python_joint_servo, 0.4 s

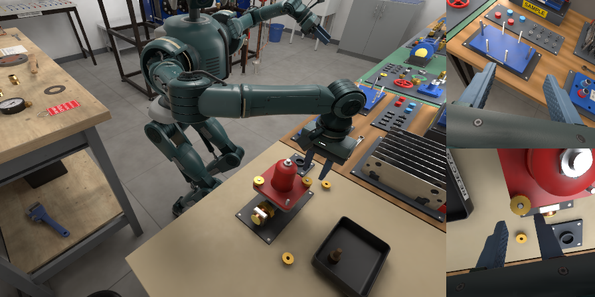R joints 107 45 -105 73 -77 91 136, 551 -315 922, 0 1 -100, -94 33 0, 34. L joints 122 92 -99 128 -111 64 40, 464 381 1047, 84 0 -55, 0 -100 -1, 60. Torso joints 282. Base. Camera 503 -777 1354, -31 67 -67, 90 43 1
right.servo_j([1.870, 0.785, -1.830, 1.280, -1.351, 1.581, 2.381])
right.gripper.move(0.034)
left.servo_j([2.137, 1.614, -1.723, 2.238, -1.943, 1.118, 0.706])
left.gripper.move(0.060)
torso.move(0.282)
base.move(0.000, 0.000, 0.000)

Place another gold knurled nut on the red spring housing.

right.servo_j([1.816, 0.656, -1.796, 1.174, -1.364, 1.569, 1.478])
right.gripper.move(0.038)
left.servo_j([2.137, 1.613, -1.722, 2.237, -1.942, 1.120, 0.706])
